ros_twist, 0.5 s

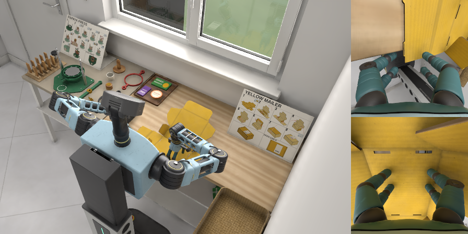R 411 -46 17, 0 0 -100, -100 2 0, 70, tips 19 -44 131, 19 43 131, -19 43 131, -19 -43 131. L 358 257 7, 1 -57 -82, 0 -82 57, 50, tips 18 33 131, 19 -33 131, -19 -33 131, -19 33 131. Base. Camera -531 -607 1492, 59 36 -72, 55 -84 3

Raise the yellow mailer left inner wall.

right_twist: {linear: {x: 0.000, y: 0.000, z: 0.000}, angular: {x: 0.00, y: 0.00, z: 0.00}}
right_gripper: {position: 0.070}
right_thumb: {thumb_x: 0.000, thumb_y: 0.000, thumb_z: 0.000}
right_index: {index_x: 0.000, index_y: 0.000, index_z: 0.000}
right_middle: {middle_x: 0.000, middle_y: 0.000, middle_z: 0.000}
right_ring: {ring_x: 0.000, ring_y: 0.000, ring_z: 0.000}
left_twist: {linear: {x: 0.000, y: -0.051, z: 0.015}, angular: {x: 0.00, y: 0.00, z: 0.00}}
left_gripper: {position: 0.050}
left_thumb: {thumb_x: 0.000, thumb_y: 0.000, thumb_z: 0.000}
left_index: {index_x: 0.000, index_y: 0.000, index_z: 0.000}
left_middle: {middle_x: 0.000, middle_y: 0.000, middle_z: 0.000}
left_ring: {ring_x: 0.000, ring_y: 0.000, ring_z: 0.000}
cmd_vel: {linear: {x: 0.000, y: 0.000}, angular: {z: 0.000}}
